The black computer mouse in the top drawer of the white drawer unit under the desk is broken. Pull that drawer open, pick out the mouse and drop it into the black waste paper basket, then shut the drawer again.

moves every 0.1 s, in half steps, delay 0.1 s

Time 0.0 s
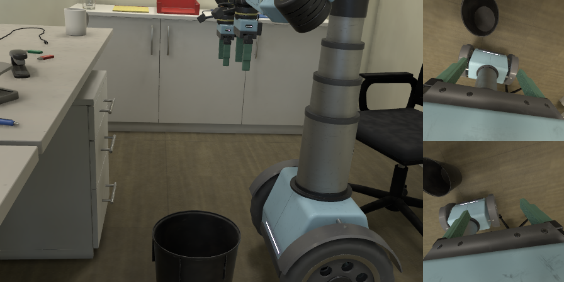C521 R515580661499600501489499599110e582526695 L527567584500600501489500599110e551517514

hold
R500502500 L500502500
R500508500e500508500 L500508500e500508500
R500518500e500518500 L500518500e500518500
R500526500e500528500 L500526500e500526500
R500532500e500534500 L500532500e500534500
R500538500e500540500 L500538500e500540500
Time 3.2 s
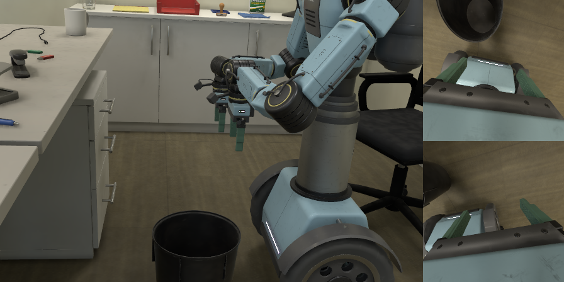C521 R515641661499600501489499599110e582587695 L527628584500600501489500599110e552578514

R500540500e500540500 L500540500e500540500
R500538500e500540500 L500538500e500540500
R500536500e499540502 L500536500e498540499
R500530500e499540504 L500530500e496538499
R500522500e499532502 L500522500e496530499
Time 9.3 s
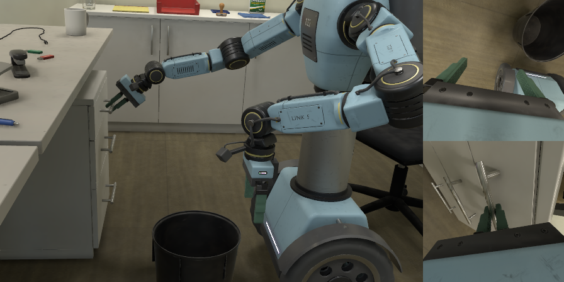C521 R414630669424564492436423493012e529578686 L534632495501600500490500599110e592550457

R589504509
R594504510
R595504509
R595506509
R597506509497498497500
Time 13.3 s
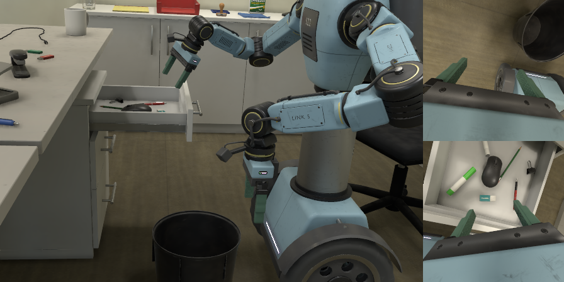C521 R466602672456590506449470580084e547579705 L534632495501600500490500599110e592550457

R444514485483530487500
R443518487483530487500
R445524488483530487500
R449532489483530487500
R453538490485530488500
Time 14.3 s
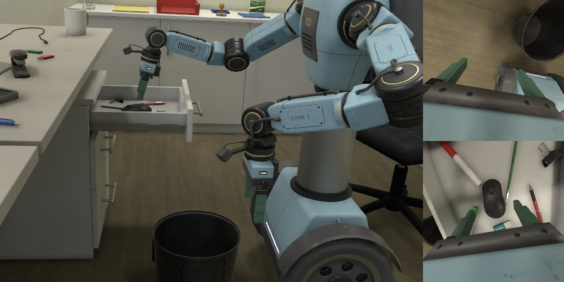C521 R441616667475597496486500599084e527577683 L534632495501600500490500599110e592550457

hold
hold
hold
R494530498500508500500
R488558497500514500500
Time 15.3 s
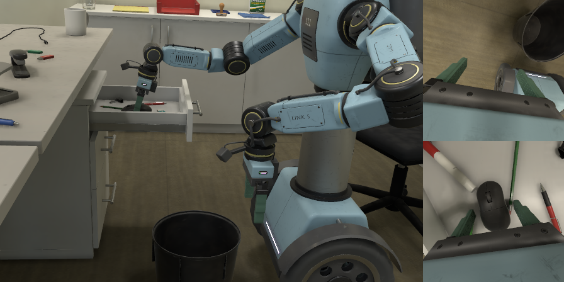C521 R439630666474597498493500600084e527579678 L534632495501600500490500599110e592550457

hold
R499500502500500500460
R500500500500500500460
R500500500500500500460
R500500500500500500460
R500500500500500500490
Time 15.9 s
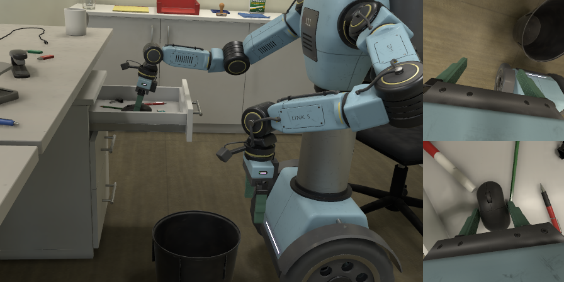C521 R439630667474597498493500600061e527579678 L534632495501600500490500599110e592550457

R500500500500500500490
R500500500500500500490
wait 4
R502470499
R507438496
R516416479
R523414459
R532428434498498499500
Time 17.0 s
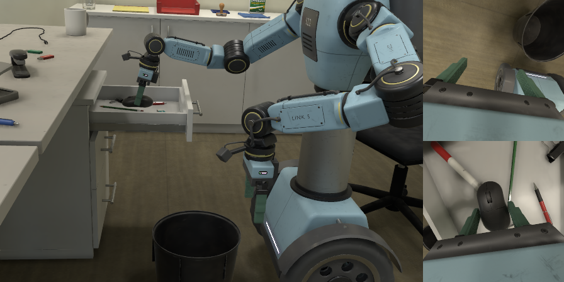C521 R441617663474596498493500600061e527578681 L534632495501600500490500599110e592550457

R538448413496498499500
R541470401494498498500
R542482397492498500500
R542494395492498500500
R542502395492498500500
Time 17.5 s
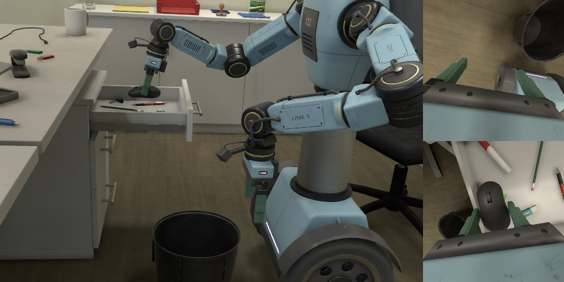C521 R451606639473596493492505600061e528583672 L534632495501600500490500599110e592550457

R544508398492498500500
R545514400494498500500
R549522401494498500500
R552530404492496500500
R553540410492496500500
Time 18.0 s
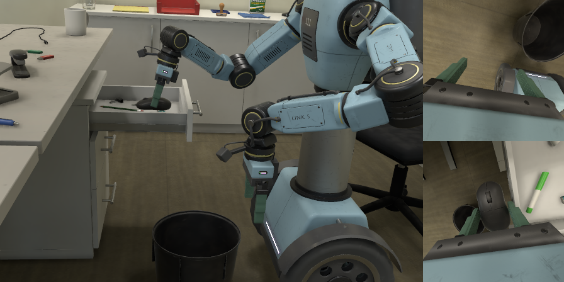C521 R463610612473595487490511599061e533590659 L534632495501600500490500599110e592550457

R553548417492498500500
R556556422491498502500
R556562428491498502500
R557566434494498500500e542528482
R556570436494498500500
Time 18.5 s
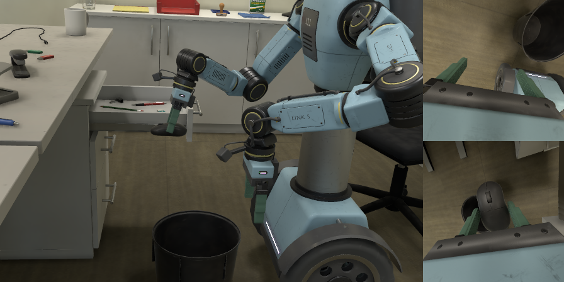C521 R477625590473594479488518598061e543599650 L534632495501600500490500599110e592550457

R556572438492498500500
R558572439492498500500
R555574442492498500500
R552576443492498500500
R547582446491498502500
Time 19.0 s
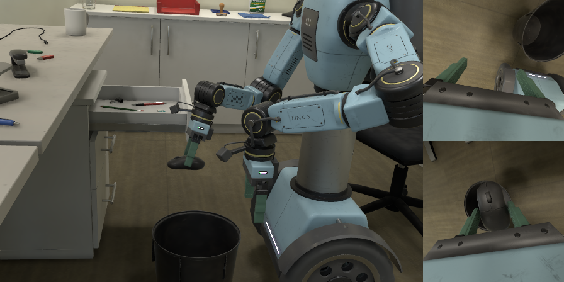C521 R492645573473592473486524596061e555604644 L534632495501600500490500599110e592550457

R544586450493498502500
R538592456496500501500
R532594465496500499500
R524598471
R518598478
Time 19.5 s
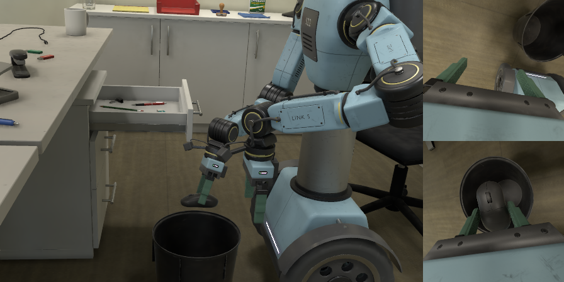C521 R502670561473591468485529594061e562605635 L534632495501600500490500599110e592550457

R510590486499500502500
R504576493
R501542498
R500512500
R498500501
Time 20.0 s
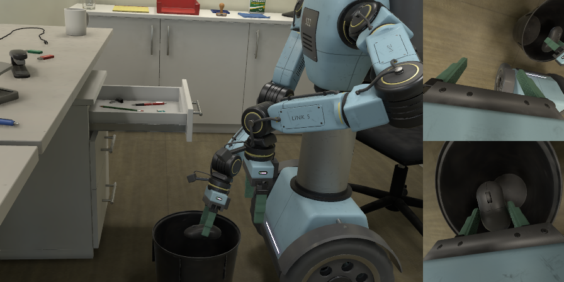C521 R505689557473590467485529594061e560601626 L534632495501600500490500599110e592550457

hold
R500500500500500500525
R500500500
hold
hold
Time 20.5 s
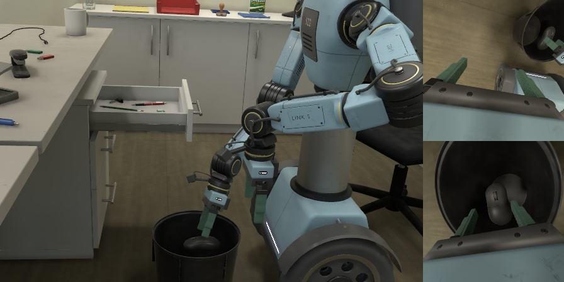C521 R505689557473590467485529594086e560601626 L534632495501600500490500599110e592550457

hold
hold
hold
hold
hold
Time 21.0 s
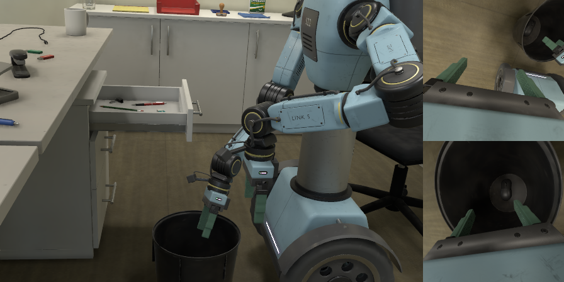C521 R505689557473590467485529594086e560601626 L534632495501600500490500599110e592550457

hold
hold
hold
R505466505e510516532
R510428511e524528558
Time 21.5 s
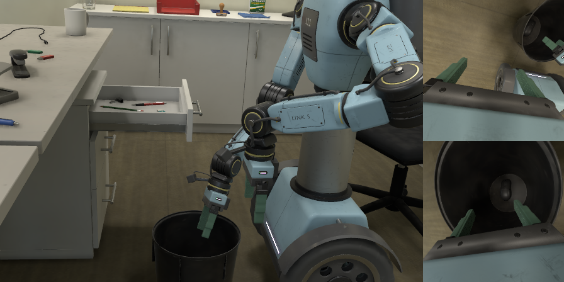C521 R505686558472590468485529594086e560603629 L534632495501600501490500599110e592550457

R513408522501500502500e531530564
R510402532504502507500e532526560
R509404546505504512500e529520562
R506408557505504514500
R501416566506502516500
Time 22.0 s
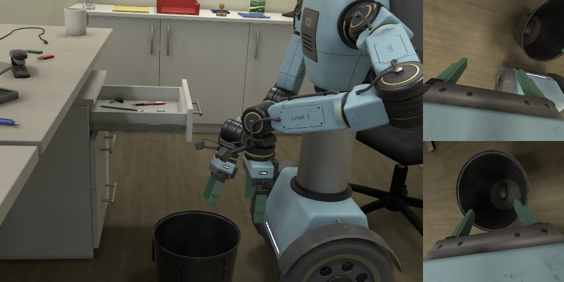C521 R507660568465589471485525596086e569609646 L534632495501600500490500599110e592550457

R497422574506502516500
R495430583506504516500
R493436589506504516500
R492442593506504516500
R491446597506504516500
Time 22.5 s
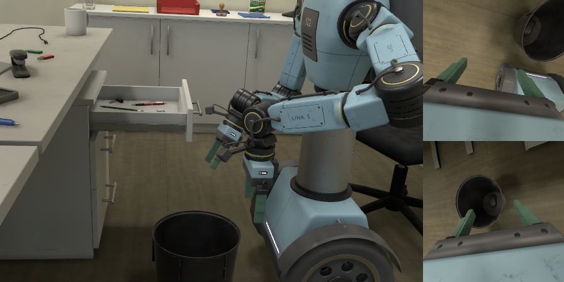C521 R506641591451584477484518597086e574610664 L534632495501600501490500599110e592550457

R490448599506504516500e512486582
R491450597506504516500e509480583
R489452598506504516500
R488456600506504516500
R488458600506504516500
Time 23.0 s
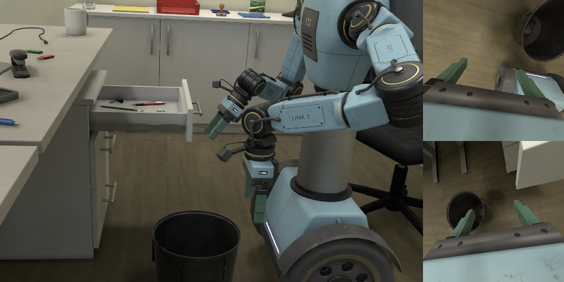C521 R504628618438577483486510598086e578604687 L534632495501600501490500599110e592550457

R488462602506504516500
R485466604507504514500
R485472606505504514500
R480478606504504516500e524424591
R476482605506504516500e520418582
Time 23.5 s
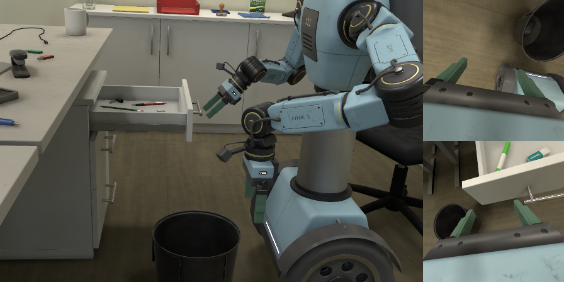C521 R501619646427568489488503599086e585588711 L534632495501600501490500599110e592550457

R468492591504504509500e508428562
R458502574501502504500e493444542
R453512544
R457516515
R453512498
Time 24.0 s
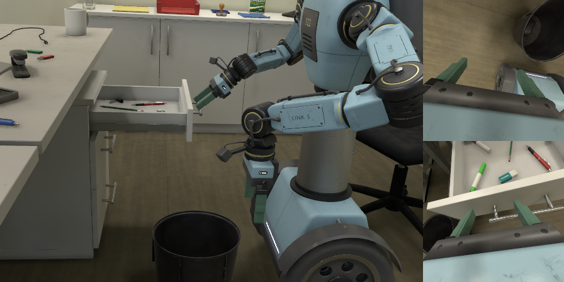C521 R490619662424564491489500599086e584577720 L534632495501600500490500599110e592550457

R446506494
R426502491
R412502489
R402500487
R400500486
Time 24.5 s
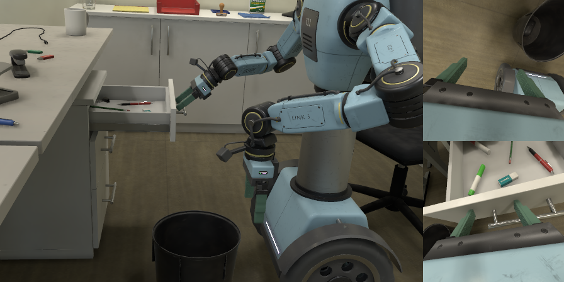C521 R470620660424564492489500599086e569585712 L534632495500600500490500599110e592550457

R400498486
R402498487e427506456
R402498487e427500454
R400498488501500502500e429496448
R400500488
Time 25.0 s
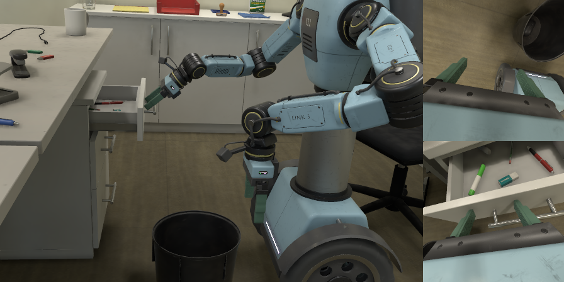C521 R443620657424564492489500599086e549586699 L534632495500600500490500599110e592550457

R402500489
R404500489
R406498490
R418500491
R434500493
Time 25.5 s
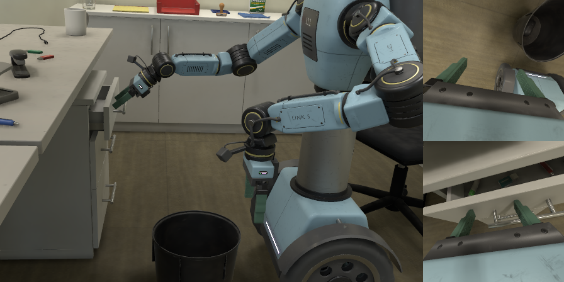C521 R418620654424564491489500599086e530581682 L534632495501600500490500599110e592550457

R452500495
R465500499
R484500500
R496500501
L500500500
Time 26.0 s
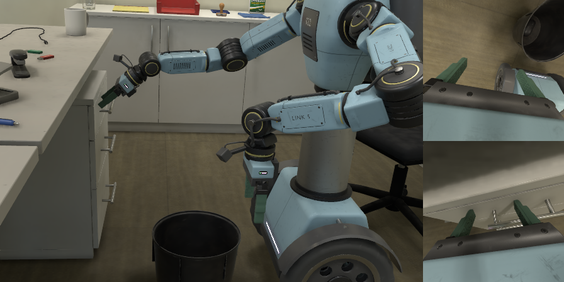C521 R410620653424565492489500599086e524576676 L534632495500600500490500599110e592550457

hold
R500498500
R520482503
R546462506
R566448509
R575442507
R572442509
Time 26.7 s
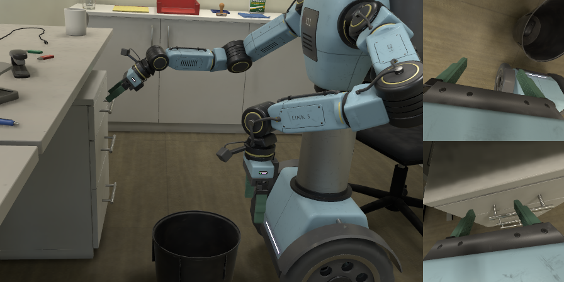C521 R420611654424564492489500599086e533580688 L534632495501600501490500599110e592550457

R562452508e531494554
R536472505
hold
hold
hold
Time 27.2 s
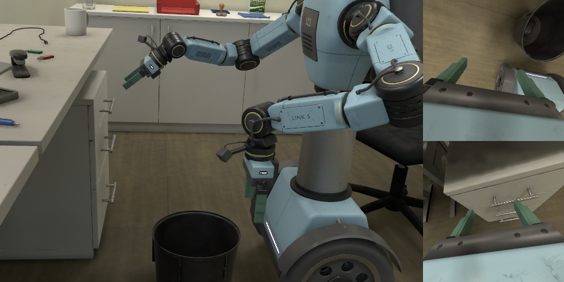C521 R431602655424564492489500599086e537579696 L534632495501600500490500599110e592550457

hold
hold
hold
hold
hold
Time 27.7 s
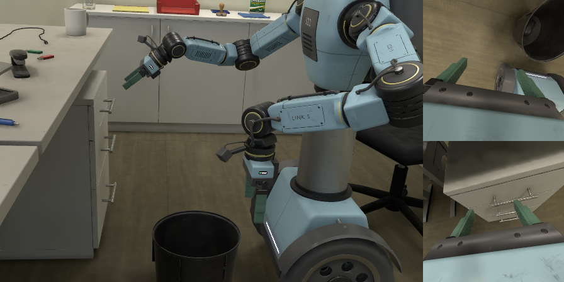C521 R431602655424564492489500599086e537579696 L534632495501600500490500599110e592550457

hold
hold
hold
hold
hold
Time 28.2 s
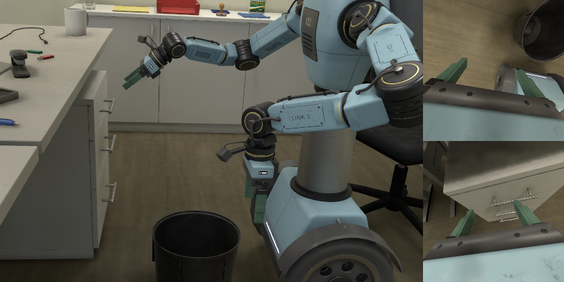C521 R431602655424564492489500599086e537579696 L534632495501600500490500599110e592550457

done
